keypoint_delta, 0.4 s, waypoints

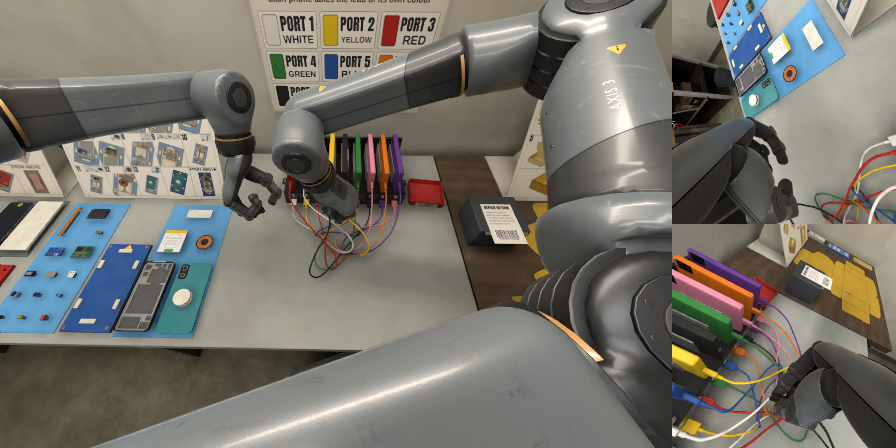R -13 457 344, -30 93 20, 94 33 -12, 0, tips 14 39 123, 24 55 125, 6 53 123, -14 43 57. L -142 425 319, 60 78 -18, 76 -48 44, 8, tips 18 -29 108, 25 -63 109, 6 -44 74, -13 -40 66. Base. Head -17 56. Camera 578, 0 83 55, 100 0 0

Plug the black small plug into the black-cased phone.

R487511539578519492580505491t506531485i499482492m500488493r500500500 L474486468461532536473519527t500500500i500501500m500501501r500500500 B500500500
